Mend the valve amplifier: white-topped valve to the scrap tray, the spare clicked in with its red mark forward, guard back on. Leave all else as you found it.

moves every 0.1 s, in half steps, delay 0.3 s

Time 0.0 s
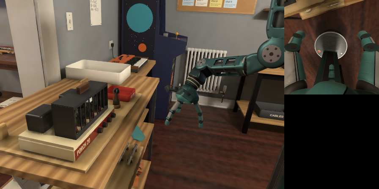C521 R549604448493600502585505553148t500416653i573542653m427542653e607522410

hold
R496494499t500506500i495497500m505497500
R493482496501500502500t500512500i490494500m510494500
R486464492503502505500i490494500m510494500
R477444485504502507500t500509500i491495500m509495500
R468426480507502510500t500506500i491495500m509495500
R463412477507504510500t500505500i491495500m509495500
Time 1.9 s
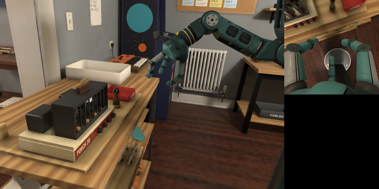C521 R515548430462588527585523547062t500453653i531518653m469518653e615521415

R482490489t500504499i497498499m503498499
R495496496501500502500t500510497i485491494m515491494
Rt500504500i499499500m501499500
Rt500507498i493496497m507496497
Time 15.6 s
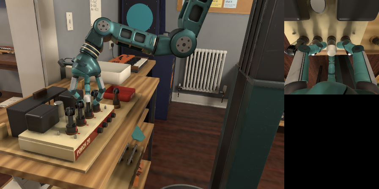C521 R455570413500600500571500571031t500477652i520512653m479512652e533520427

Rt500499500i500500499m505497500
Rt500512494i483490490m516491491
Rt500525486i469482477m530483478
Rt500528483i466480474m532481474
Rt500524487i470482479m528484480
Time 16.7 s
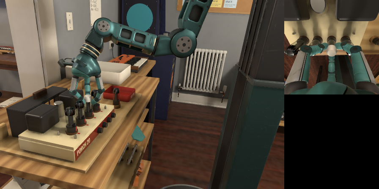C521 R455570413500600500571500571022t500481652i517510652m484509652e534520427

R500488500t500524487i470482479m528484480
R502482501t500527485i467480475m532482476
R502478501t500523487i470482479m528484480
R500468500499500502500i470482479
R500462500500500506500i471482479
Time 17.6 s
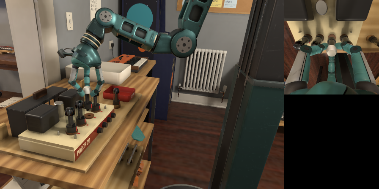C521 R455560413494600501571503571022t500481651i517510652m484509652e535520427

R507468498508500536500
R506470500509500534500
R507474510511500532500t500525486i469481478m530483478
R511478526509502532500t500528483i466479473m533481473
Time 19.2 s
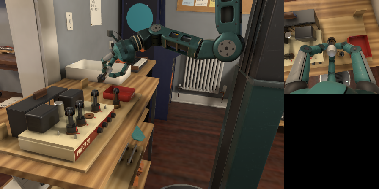C521 R468556459440575526569533564022t500481651i517510652m484509652e569520418

R520540595502512501500t500531481i463477469m536479469
R519542593502510501500t500532480i462476467m538478467
R518542582i462476467
R516538567500504500500t500529482i465478471m535480471
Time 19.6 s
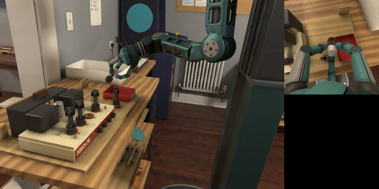C521 R473564480441574532574534558021t500481651i517510652m484509651e560521420

R511528549t500532480i462476467m538478467
R506518529i462476467
R502508513t500530481i464477470m536479470
Rt500525486i470480477m530483477
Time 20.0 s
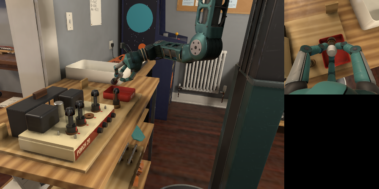C521 R476572495442574533575534556021t500481651i517510652m484509651e554522429

Rt500523488i472481480m528484480
Ri472481480
Ri471481480
Ri472481479
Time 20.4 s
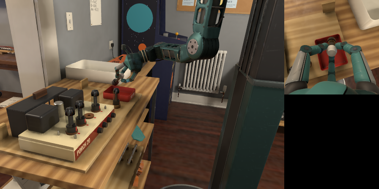C521 R476573497442574534576534556022t500481651i517510652m484509652e553522430

R500502500i472481480
Ri472481480
Ri472481480
Ri472481480
Ri472481480
Ri472481480
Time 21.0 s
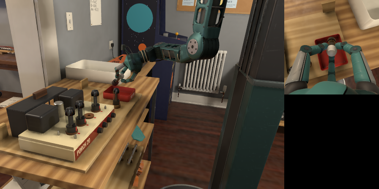C521 R476574497442574534576534556022t500481652i517510652m484509652e553522430

R498504499i472481480
R499508498i472481480
R499516498i472481480
R499526498i472481480
R498532499i472481480
R498536499t501524487i472481480
R499532498i472481480
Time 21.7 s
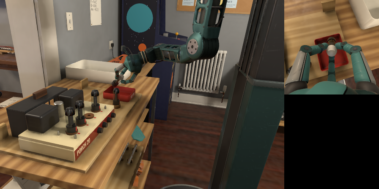C521 R476576496442574534576534556022t500481652i517510652m484509652e553522431

R501524498i472480480
R500514500i472480480
R500508500i472480480m529484479
R500504500i472480480
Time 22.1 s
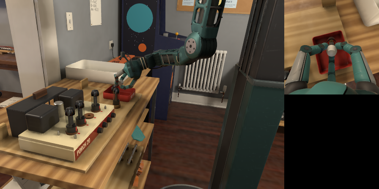C521 R475583496442574534576534556022t500481651i517510652m484509652e552522433

Ri472480480
Ri472480480
Ri472480480
Ri472480480
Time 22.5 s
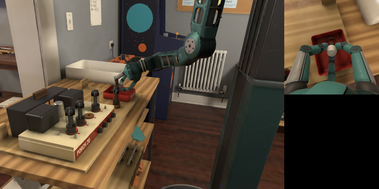C521 R475585496442574534576534556022t500481651i517510652m484509652e551522433

Rt500512495i485489492m516491492
R500502500t500499500i499500500m501500500
Ri501500500m499500500
Rt500499500i501501500m499501500
Rt500499499i501501499m499501499
Rt500498499i502501499m498501499
R502498499t500490500i508505500m492505500
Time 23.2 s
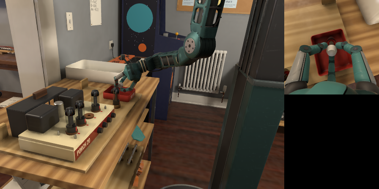C521 R475585496442574534576534556027t500478652i519511653m481511652e551522433

R506492495m492505500
R510484493t500494501
R518474489
R523464484
R526454476
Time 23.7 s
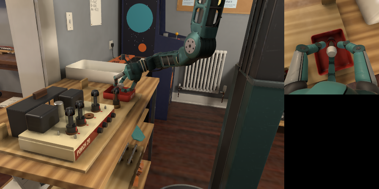C521 R476584495442574534576534556043t500469652i526515652m474515652e552522432

R523448463500498500500t500501500i498499500
R521450450500492500500t500507498i491495497m508495498
R519462435500486500500t500501500i498499500m501499500
R518476422500480500500t500505498i493496497m507496498
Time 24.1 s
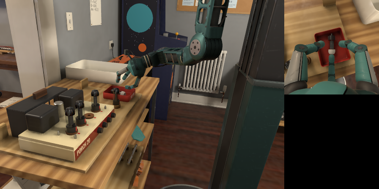C521 R481576491442574534576534556046t500469652i527516653m473516652e557522423

R517488420500476500500t500497501i503502501m498501501
R516498423500474500500t500498501
R513502439500478500500
R510502459499484502500i502501501
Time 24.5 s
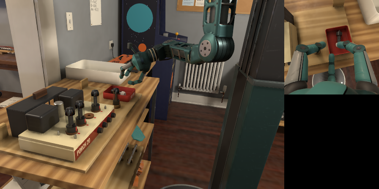C521 R485568476439574527569533565035t500473651i522513651m477513651e562520412

R504502478
R500502492
hold
R500500500
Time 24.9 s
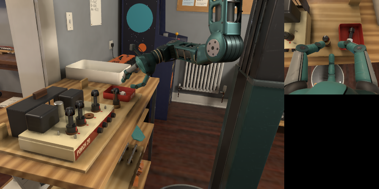C521 R488568464435574518559534574041t500471652i525515652m475514652e563519408

hold
R498500499499498498500
R494500500498498493500
R487498502497500489500
R479496502495500482500
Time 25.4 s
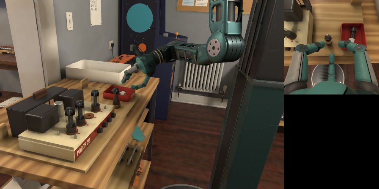C521 R488569464435574517558534574041t500471652i525515652m475514652e563519408

R471496500493500475500
R466494501492500471500
R464496502492500469500
R464500502491500466500
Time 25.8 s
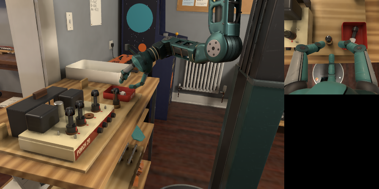C521 R484568464446583514562528573041t500471652i525515652m475514652e564520414

R468506501491500466500
R475512501491500468500
R479518500491500468500
R485524500492500471500
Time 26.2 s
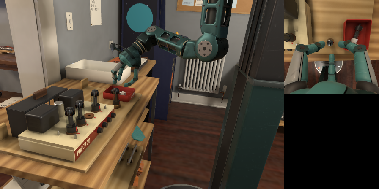C521 R477569464467594509568517571041t500471652i525515652m475514652e556522426

R492530500493500475500
R496532501493500479500
R498532501494500484500
R500528500497500489500
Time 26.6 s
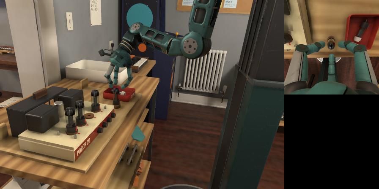C521 R474574464488599503570506571041t500471652i525515652m475514652e546521434

R501524498498500491500t500505500i496498500m503498500
R501516498
R500508500499500498500t500505500i496498500m504498500
Rt500505500i496497500m504498500
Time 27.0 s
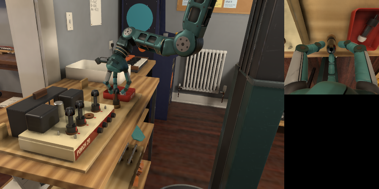C521 R474580464499600501571501571040t500472653i525514652m475514652e541521437

Rt500505500i496498500
Rt500505500i496497500m504498500
Rt500505500i496497500m504498500
Rt500500499i499500500
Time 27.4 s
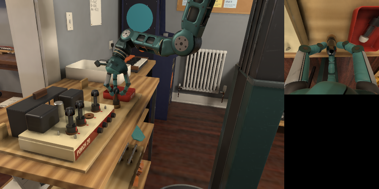C521 R474581464500600500571500571029t500478653i520512653m480512652e541520438

Rt500507497i491495496m507496497
Rt500520489i475485484m523487485
Rt500531481i463479470m535480472
Rt500525486i469482478m529483480
Ri470483479
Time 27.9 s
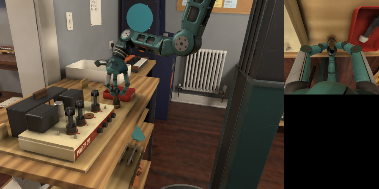C521 R475581464500600500571500571023t500481652i518510652m482510652e541521438

R500496500m528484481
R500492500
R500482500499500502500
R499470498501500504500
R498460491503500511500
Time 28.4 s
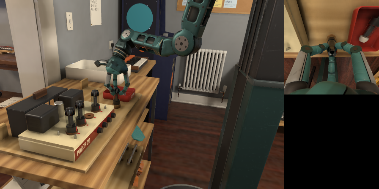C521 R474581464500600500571500571022t500482651i517510652m483510651e541521438

R500454485505500518500
R499450481507500525500
R497448474508500529500
R494450465509500532500t500527484i467481475m532482476
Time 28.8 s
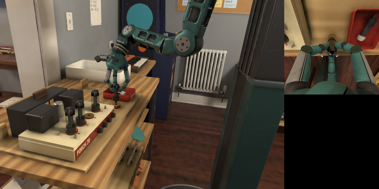C521 R474574463494600501571504571022t500482651i517510652m483510651e545521435

R486450454509500532500t500530482i464479471m535480472
R480448440508500531500t500532479i461477466m538478468
R475448428508500529500
R473452419507500527500
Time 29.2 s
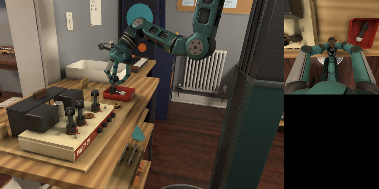C521 R472563457472596508569514571021t500482651i517510652m483510651e556522427

R470456416505500520500
R467464411501500511500
R464474408500500500500
R465488411496498491500t500530481i463478469m535480471
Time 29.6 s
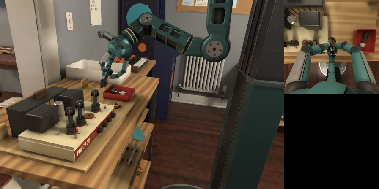C521 R467552441454588513565524572021t500482651i517510652m483510651e566521425

R468498418493498481500t500527484i466480474m532482475
R473510434492500477500i465480473m533481475
R478520452491500472500t500530481i462478468m536479470
R485528473491500468500t500532479i461477466m538479468
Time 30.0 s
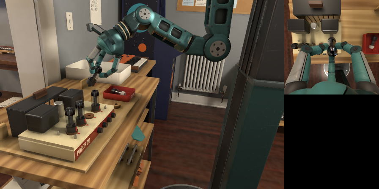C521 R459548422456589512565523572021t500482651i517510652m483510651e557522428

R491534489489500466500t500529482i464479470m535480472
R494538498491500468500t500528483i464479472m534481474
R496540501492500471500t500525486i468481476m531483478
R496536501493500475500t500526485i467481475m532482477
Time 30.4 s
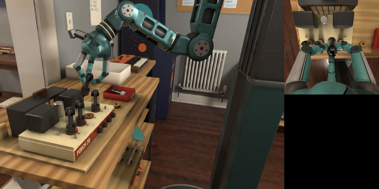C521 R456553413476597507569512571021t500482651i517510652m483510651e542521427

R498530499493500481500t500524486i468482477m530483478
R500522500497500489500t500524487i469482478m529484480
R500516500t500523488i470482479m528484481
R500508500
